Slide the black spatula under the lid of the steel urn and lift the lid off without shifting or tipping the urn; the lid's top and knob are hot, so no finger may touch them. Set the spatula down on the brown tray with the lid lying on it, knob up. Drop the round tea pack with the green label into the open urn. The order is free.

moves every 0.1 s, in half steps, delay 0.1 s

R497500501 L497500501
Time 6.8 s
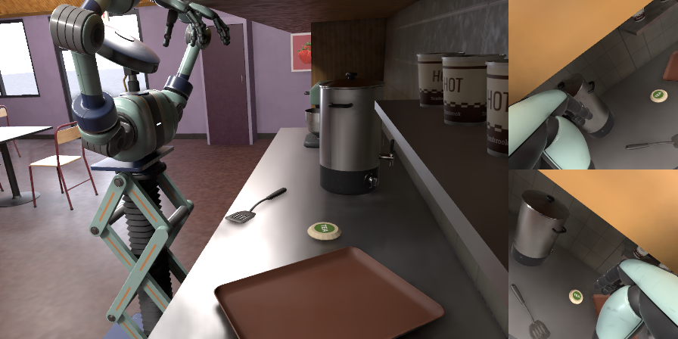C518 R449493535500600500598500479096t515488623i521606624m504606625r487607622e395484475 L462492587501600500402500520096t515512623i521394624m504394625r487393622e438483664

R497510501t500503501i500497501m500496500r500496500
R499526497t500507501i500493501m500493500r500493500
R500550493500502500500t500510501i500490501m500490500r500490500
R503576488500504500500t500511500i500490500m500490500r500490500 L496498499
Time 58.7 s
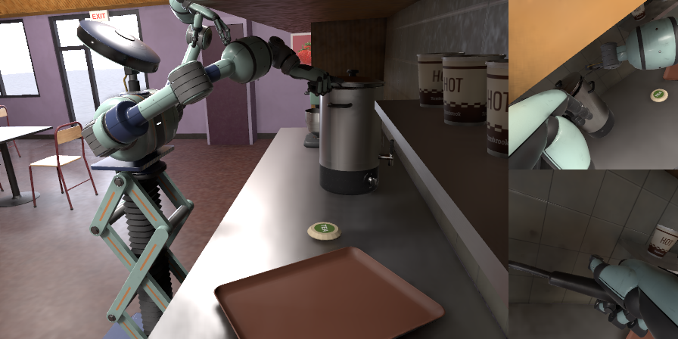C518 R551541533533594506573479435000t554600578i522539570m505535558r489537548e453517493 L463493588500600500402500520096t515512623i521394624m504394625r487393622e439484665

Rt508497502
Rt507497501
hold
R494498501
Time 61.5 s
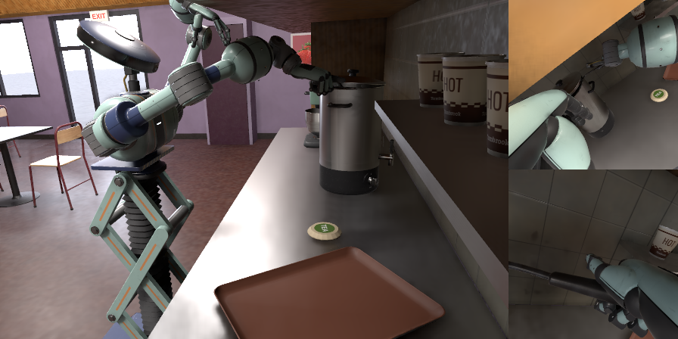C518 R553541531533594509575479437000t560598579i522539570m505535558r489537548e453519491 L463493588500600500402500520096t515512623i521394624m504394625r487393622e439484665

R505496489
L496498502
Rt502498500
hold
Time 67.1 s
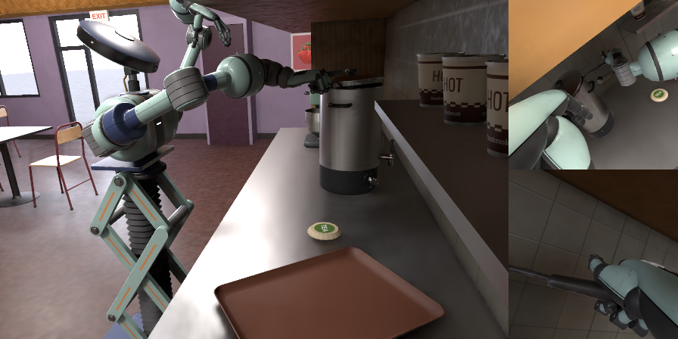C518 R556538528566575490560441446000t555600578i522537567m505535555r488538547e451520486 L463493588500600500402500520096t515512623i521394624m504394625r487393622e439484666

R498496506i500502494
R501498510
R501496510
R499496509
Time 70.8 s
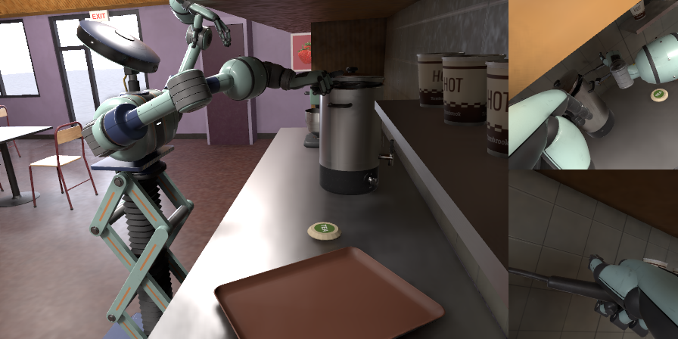C518 R558539531567574494559442444000t555600578i522536566m505535555r488538547e453522487 L463493588500600500402500520096t515512623i521394624m504394625r487393622e439484666

R501494510502500497500
R499494512501500498500
R499494512
R501492510
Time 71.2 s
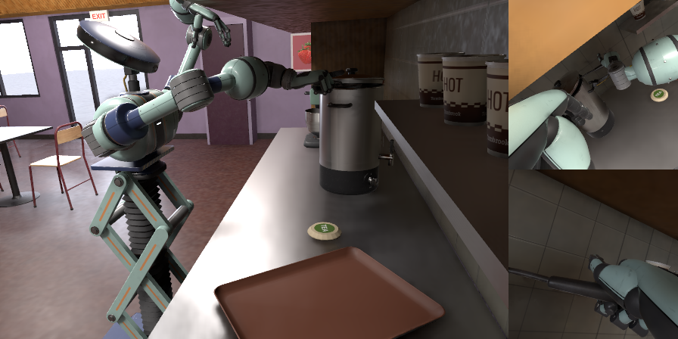C518 R559539533567574493559441445000t555600578i522536566m505535555r488538547e454522489 L463493588500600500402500520096t515512623i521394624m504394625r487393622e439484666

R501492510504500498500
R501494510503500499500
R501494510
R499494512
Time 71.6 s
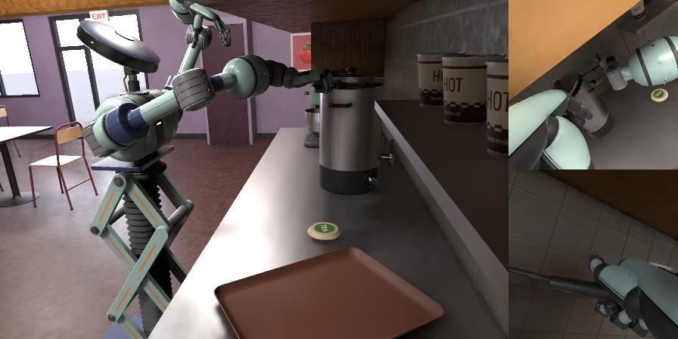C518 R561538535566574492560441446000t555600578i522536566m505535555r488538547e455522492 L463493588500600500402500520096t515512623i521394624m504394625r487393622e439484666

R499494512e512506525
R501494510503500499500e512506525
R499494509
R499496509
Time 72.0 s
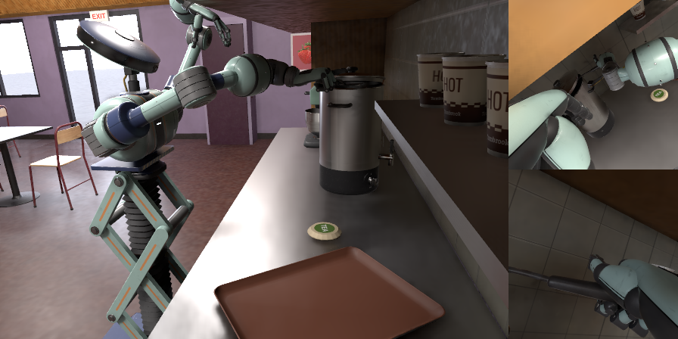C518 R562538537566575492560441446000t555600578i522536566m505535555r488538547e455521495 L463493588500600500402500520096t515512623i521394624m504394625r487393622e439484666

R501496510
R499496512
R499496512
R501496510
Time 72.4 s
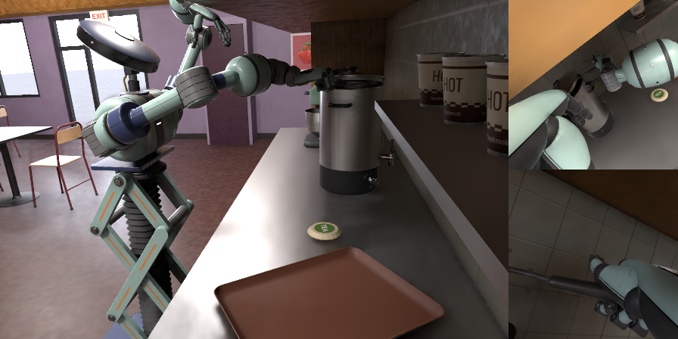C518 R563538539566575492560441446000t555600578i522536566m505535555r488538547e456521497 L463493588500600500402500520096t515512623i521394624m504394625r487393622e439484666

R501496510
R501496510
R499496512
R499496512
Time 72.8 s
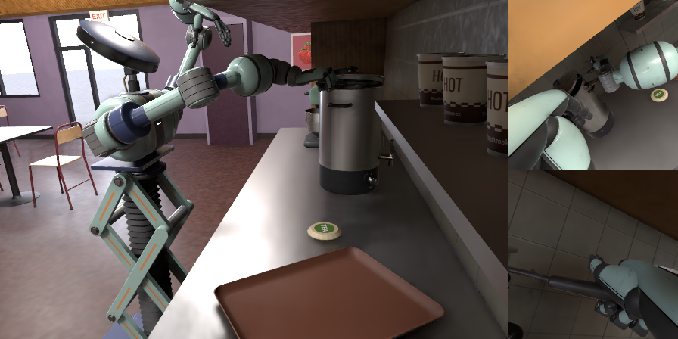C518 R564538541566575492560441446000t555600578i522536566m505535555r488538547e457521499 L463493588500600500402500520096t515512623i521394624m504394625r487393622e439484666

R501496510
R501498510
R501498510
R501496510
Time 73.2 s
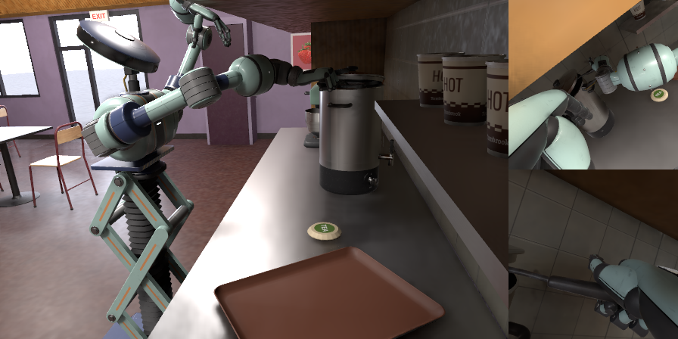C518 R565538543566575492560441446000t555600578i522536566m505535555r488538547e458522501 L463493588500600500402500520096t515512623i521394624m504394625r487393622e439484666

R499496509
R498498511
R499498512
R499496509
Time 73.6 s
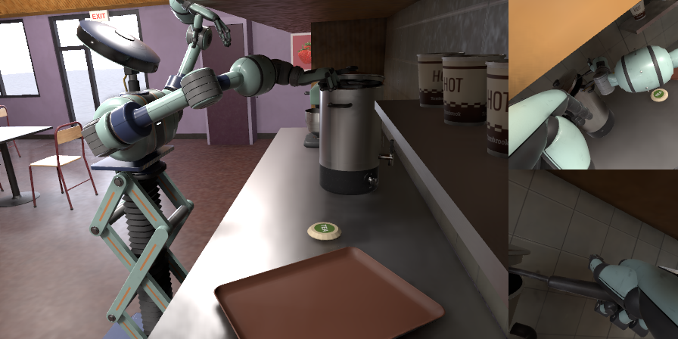C518 R566538545566575492560441446000t555600578i522536566m505535555r488538547e458522503 L463493588500600500402500520096t515512623i521394624m504394625r487393622e439484666

R497496505
hold
hold
R493498500
R493500500508500496500
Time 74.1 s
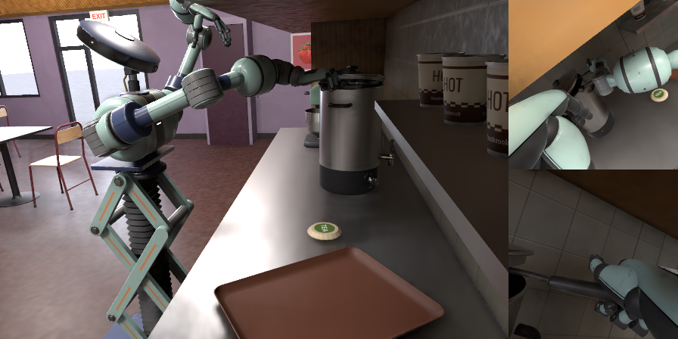C518 R567539545566575492560441446000t555600578i522536566m505535555r488538547e459523504 L463493588500600500402500520096t515512623i521394624m504394625r487393622e439484666

R494500498512500493500
R494502498513500495500
R494504498513500495500
R493506500514500493500
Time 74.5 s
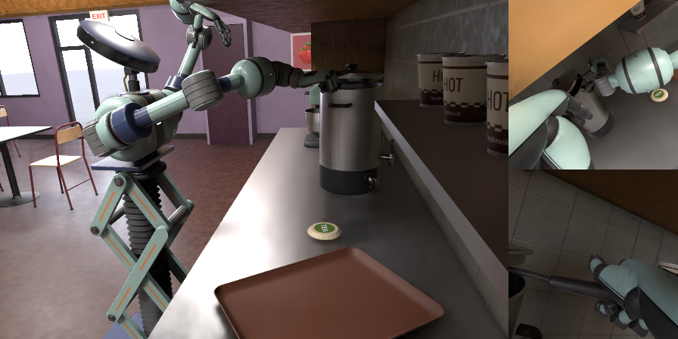C518 R567540545568574495559442443000t555600578i522536566m505535555r488538547e459524503 L463493588500600500402500520096t515512623i521394624m504394625r487393622e439484666

R493504500514500493500
R494504498514500493500
R492496494513500492500
R488486489512500493500e502506497
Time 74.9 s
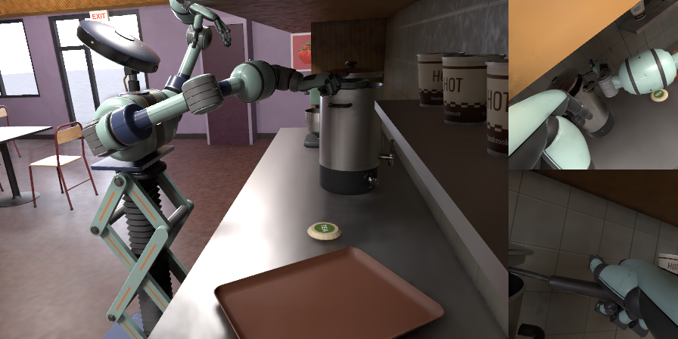C518 R567542545571571501556444439000t555600578i522536566m505535555r488538547e459526500 L463493588500600500402500520096t515512623i521394624m504394625r487393622e439484666

R486480486511500495500e501502496
R486480488508500496500
R489488495507500497500
hold
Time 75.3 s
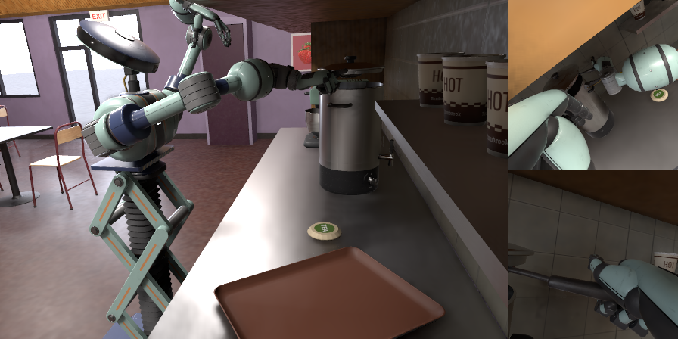C518 R565539543572569503555445437000t555600578i522536566m505535555r488538547e457524497 L463493588500600500402500520096t515512623i521394624m504394625r487393622e439484666

hold
hold
R489496488
R481494475
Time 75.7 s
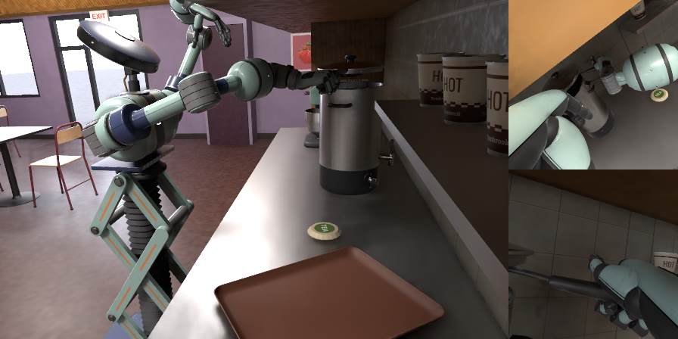C518 R565539543572569503555445437000t555600578i522536566m505535555r488538547e457524497 L463493588500600500402500520096t515512623i521394624m504394625r487393622e439484666

R473494458
R466494443
R457496428e476508438
R450496416
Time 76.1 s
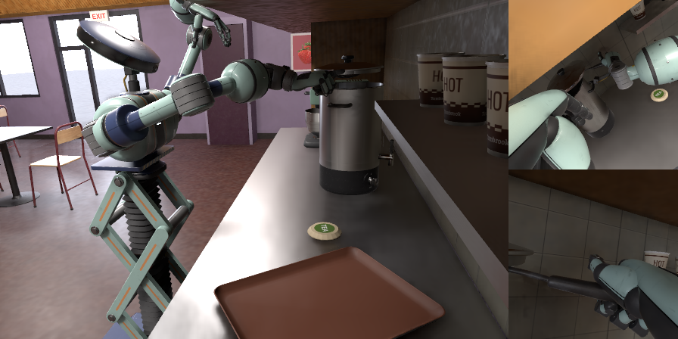C518 R560538532572569503555445437000t555600578i522536566m505535555r488538547e454525488 L463493588500600500402500520096t515512623i521394624m504394625r487393622e439484666

R449494410
R447496407e457514428
R447496407
R446496408
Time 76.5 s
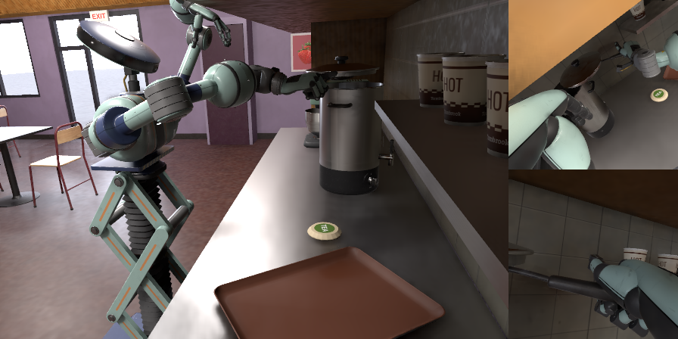C518 R549538513573569503555445437000t555600578i522536566m505535555r488538547e443525470 L463493588500600500402500520096t515512623i521394624m504394625r487393622e439484666

R447502411503502499500
R446510415503504499500e453524449
R444520426506508499500e456522458
R440532435506512499500
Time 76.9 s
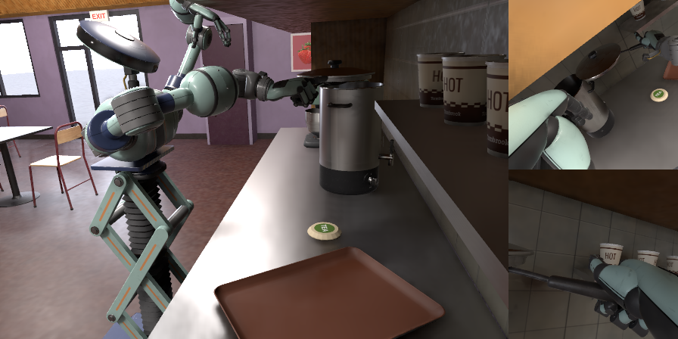C518 R538540494573569501553445436000t555600578i522536566m505535555r488538547e429528454 L463493588500600500402500520096t515512623i521394624m504394625r487393622e439484666

R437546443503514499500
R437558450503518499500
R435564456504520498500
R436568459504522498500e486532486
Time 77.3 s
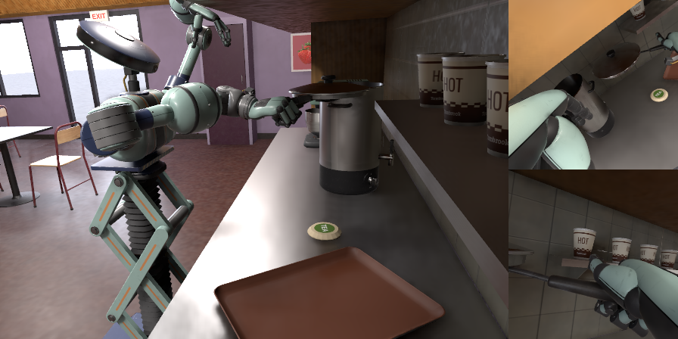C518 R525552481572569493546445430000t555600578i522536566m505535555r488538547e418535446 L463493588500600500402500520096t515512623i521394624m504394625r487393622e439484666

R435570461504522501500e486532486
R435570461504522501500e488530489
R434570458504522498500
R434570458502522497500
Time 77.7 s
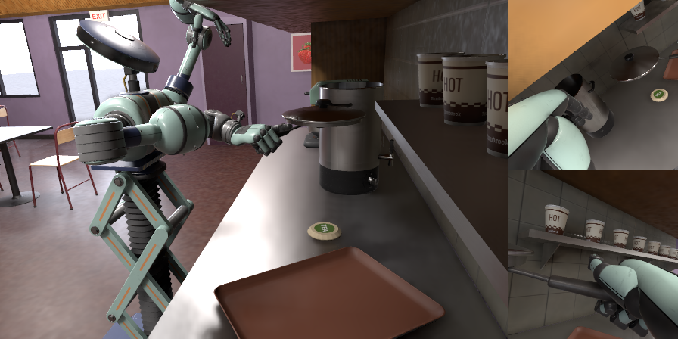C518 R512568472570569482534446423000t555600578i522536566m505535555r488538547e411541441 L463493588500600500402500520096t515512623i521394624m504394625r487393622e439484666

R439568459504522498500
R445568456504524498500
R454564450503524499500
R464558447501526498500e507520500
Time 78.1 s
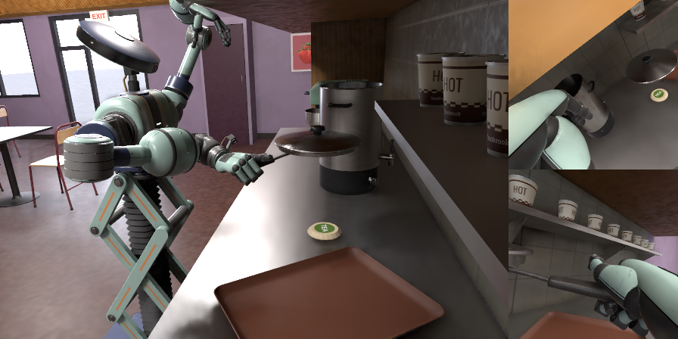C518 R499583462566569471521446419000t555600578i522536566m505535555r488538547e405549438 L463493588500600500402500520096t515512623i521394624m504394625r487393622e439484665

R474556442502528497500 Le517504492
R484552438502528497500e522520507
R487554433504528498500e524522507
R491546431502528497500e530518508
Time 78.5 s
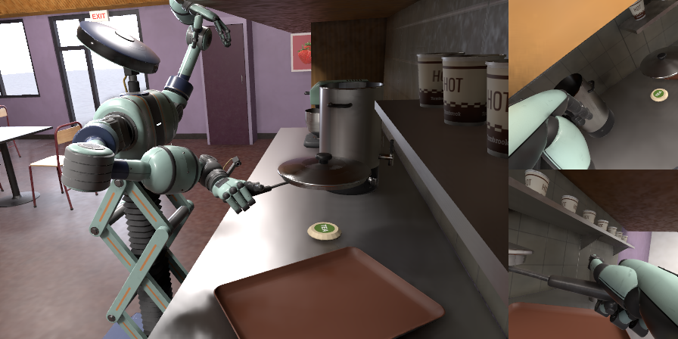C518 R495596448558570458505446416000t555600578i522536566m505535555r488538547e404554437 L463494588500600500402500520096t515512623i521394624m504394625r487393622e439484665

R493546432503530495500e535514512
R490554436502528497500
R492546437502526497500
R494546438502524497500
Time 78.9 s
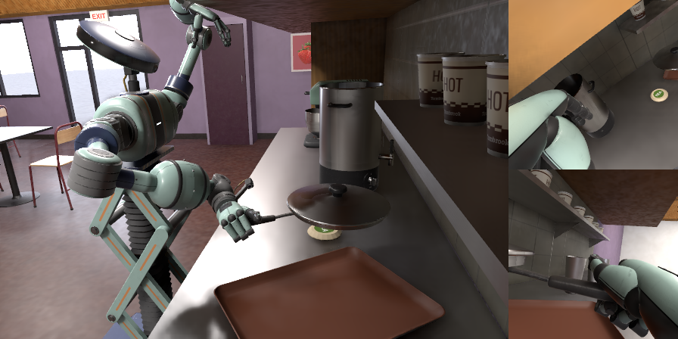C518 R493608433548570447487446417000t555600578i522536566m505535555r488538547e407557438 L463493588500600500402500520096t515512623i521394624m504394625r487393622e439484666

R497546443501522498500
R499542448501518498500
R501536460499512497500
R501528469499508497500e541518518
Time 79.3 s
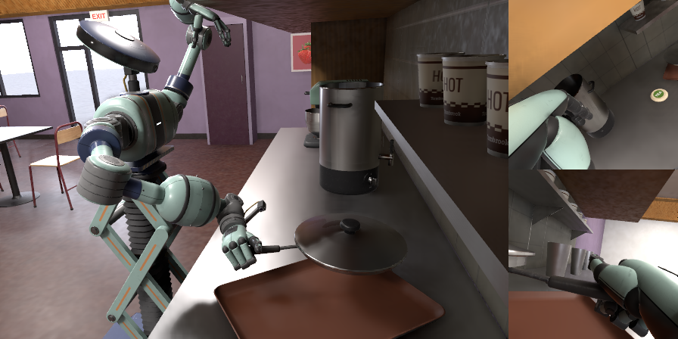C518 R493618420538571441476446419000t555600578i522536566m505535555r488538547e410562440 L463493588500600500402500520096t515512623i521394624m504394625r487393622e439484666

R499518480501506496500e539512517
R499508487501504496500
hold
R496496499
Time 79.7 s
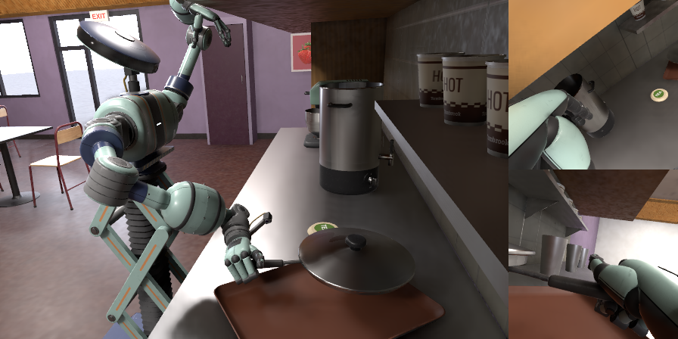C518 R493623416535571439473445421000t555600578i522536566m505535555r488538547e413563441 L463493588500600500402500520096t515512623i521394624m504394625r487393622e439484665

R496496502499500494500
hold
R496496502499500494500
hold
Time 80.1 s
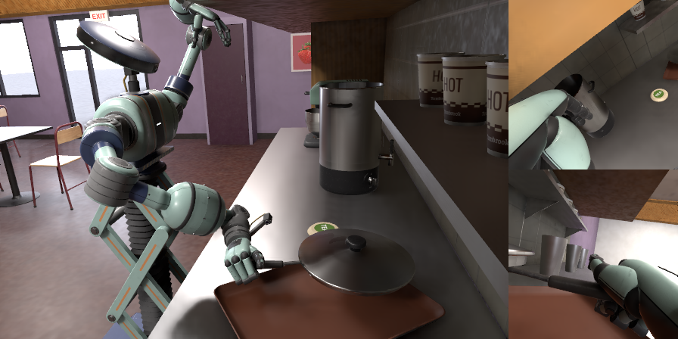C518 R493623416535571439473445421000t555600578i522536566m505535555r488538547e414564441 L463493588500600500402500520096t515512623i521394624m504394625r487393622e439484665

R494500501
R494506501500500500500
R493512503499500504500
R493516503501498506500
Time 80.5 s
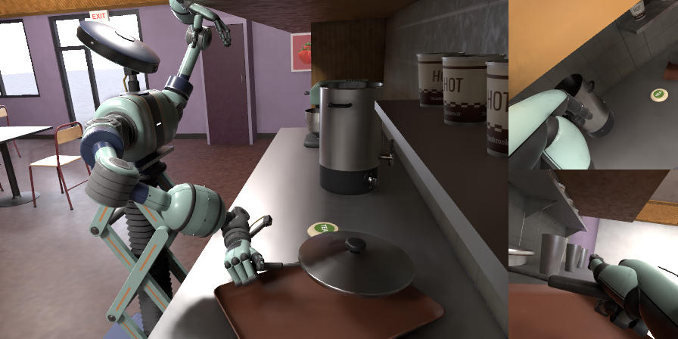C518 R493625415533571438474444421000t555600578i522536566m505535555r488538547e414564441 L463493588500600500402500520096t515512623i521394624m504394625r487393622e439484665

R493516503501498506500
R493516503500500507500
R492516502500500507500
R492516502501500506500
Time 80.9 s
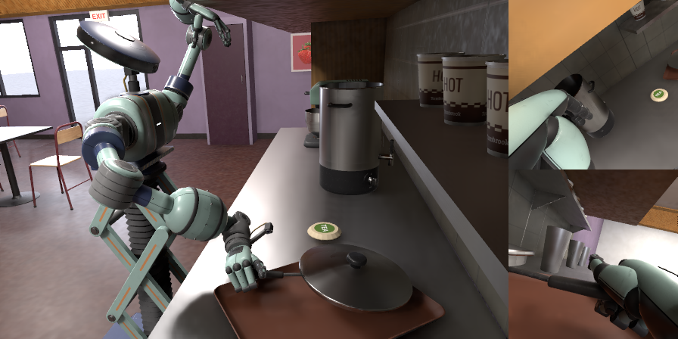C518 R492629416527574438480442421000t555600578i522536566m505535555r488538547e415566442 L463493588500600500402500520096t515512623i521394624m504394625r487393622e439484665

R493514503501500503500
R495510504500500500500
R496502502501500498500
hold
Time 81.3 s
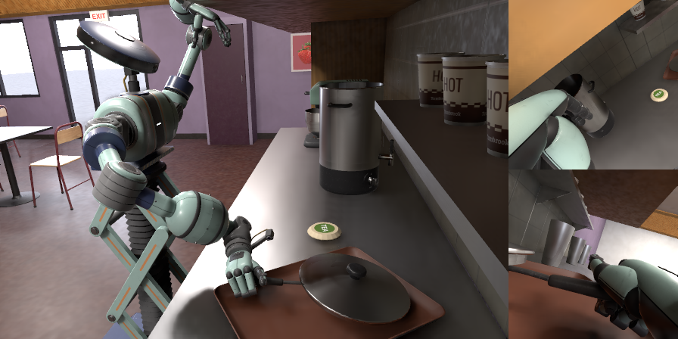C518 R491633416523575438483441421000t555600578i522536566m506535555r488538547e417567443 L463493588500600500402500520096t515512623i521394624m504394625r487393622e439484665

hold
hold
R497496501499500502500i500503499m500502502r500500503
Rt504498501i500511519m500506525r501500524
R496496502t505498501i500530532m499525547r500516546
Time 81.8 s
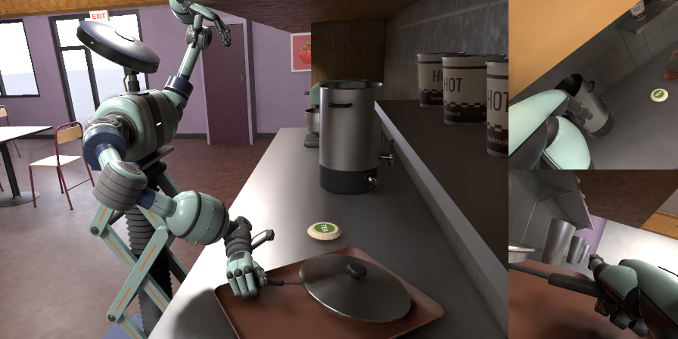C518 R491633416522576438484440421000t555600578i522537568m506535557r488537550e417567443 L463493588500600500402500520096t515512623i521394624m504394625r487393622e439484665

Rt507497502i501538531m499547549r499537550
Rt506497502i502537519m499538526r498540532
Rt505498501i502526508m500522509r499524511
Ri501509502m500510502r499511502
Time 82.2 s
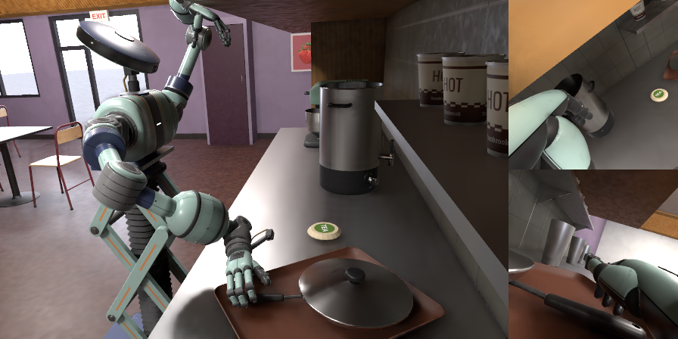C518 R491633416523575438483441421000t563596580i523579604m504577609r487573605e417567443 L463493588500600500402500520096t515512623i521394624m504394625r487393622e439484665

Ri500499500
Ri499495499r500502501
hold
hold
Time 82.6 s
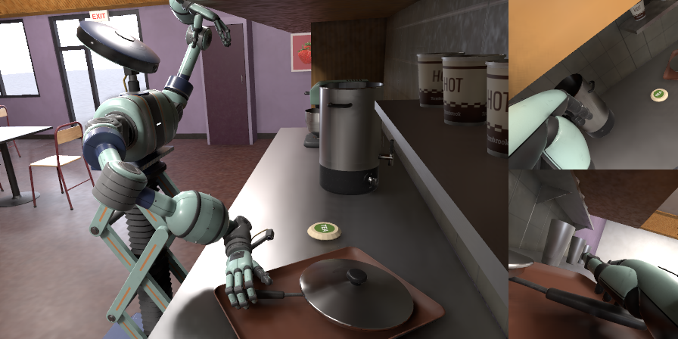C518 R491633416523575438483441421000t565596580i523581605m505584611r487579606e417567443 L463493588500600500402500520096t515512623i521394624m504394625r487393622e439484665

hold
hold
hold
R499500502
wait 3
R496482499501500498500
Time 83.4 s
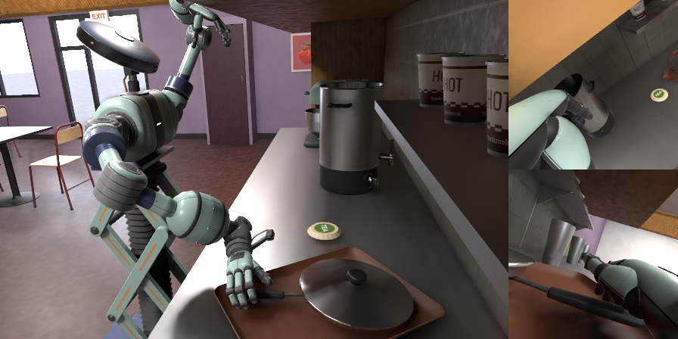C518 R491633416523575438483441421000t565596580i523581605m505584611r487578606e417567443 L463493588500600500402500520096t515512623i521394624m504394625r487393622e439484665

R494464498
R493442500e501478498
R493426503500498500500e498466496
R496416507500492500500
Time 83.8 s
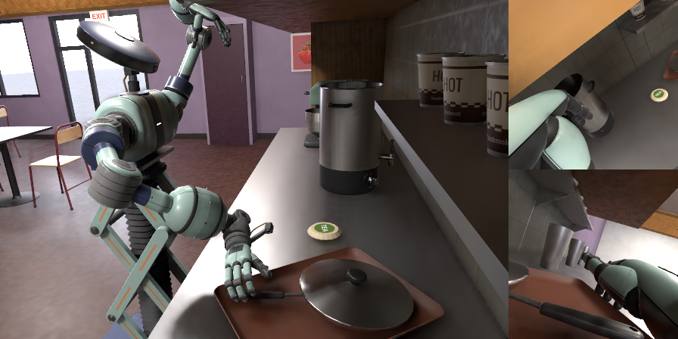C518 R491626416523576439483441421000t565596580i523581605m505584611r487578606e414564441 L463493588500600500402500520096t515512623i521394624m504394625r487393622e439484665

R501418513503480502500
R512420525506460506500
R521424536507442507500
R526428544509430508500
